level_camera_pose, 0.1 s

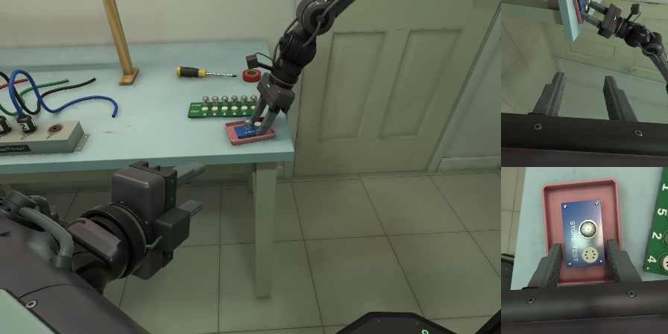R 13 461 695, -43 89 -13, -28 1 96, 51. L -80 300 303, 37 37 85, 14 -93 35, 45. Camera 480, -1 65 76, 100 1 0
R503615424457589487472501596051 L480575326537537585514407535045

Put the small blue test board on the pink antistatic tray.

R504613424457589487472501596059
